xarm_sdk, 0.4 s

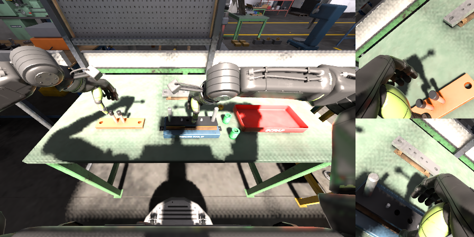R 429 -55 109, -1 9 -100, 100 6 -1, 59, tips 15 9 124, 21 83 125, 4 84 125, -12 84 122, -27 87 109. L 459 269 128, 0 -7 -100, -100 5 0, 66, tips 15 -6 124, 21 -87 126, 4 -87 125, -12 -88 122, -28 -89 109. Base. Head 0 48. Camera 101 1 440, 67 0 -74, 0 -100 0
right.set_servo_cartesian([429.2, -55.4, 109.2, -179.7, -4.9, 93.7])
right.set_gripper_position(525)
right.move_thumb(15.1, 9.3, 124.0)
right.move_index(21.5, 83.5, 125.2)
right.move_middle(3.6, 83.8, 125.3)
right.move_ring(-12.3, 84.3, 122.0)
right.move_little(-27.4, 86.7, 109.2)
left.set_servo_cartesian([459.1, 269.1, 128.2, 180.0, -4.3, -93.0])
left.set_gripper_position(581)
left.move_thumb(15.2, -6.4, 124.1)
left.move_index(21.1, -86.9, 125.7)
left.move_middle(3.8, -87.1, 125.2)
left.move_ring(-12.4, -87.6, 121.6)
left.move_little(-27.5, -88.8, 109.4)
base.move(0.0, 0.0, 0.0)
head.move(0.1, 47.9)

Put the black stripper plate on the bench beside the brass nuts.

right.set_servo_cartesian([430.2, -54.7, 72.4, -179.7, -4.9, 93.7])
right.set_gripper_position(527)
right.move_thumb(15.1, 9.4, 124.0)
right.move_index(21.4, 83.6, 125.2)
right.move_middle(3.8, 84.6, 125.2)
right.move_ring(-12.2, 84.5, 122.0)
right.move_little(-27.0, 86.1, 108.9)
left.set_servo_cartesian([459.4, 269.0, 128.1, 180.0, -4.2, -93.0])
left.move_thumb(15.2, -6.7, 124.1)
left.move_index(21.1, -86.7, 125.7)
left.move_middle(3.7, -87.6, 125.1)
left.move_ring(-12.4, -87.4, 121.6)
left.move_little(-27.4, -88.8, 109.4)
base.move(-0.1, 0.2, 0.0)
head.move(0.0, 47.8)
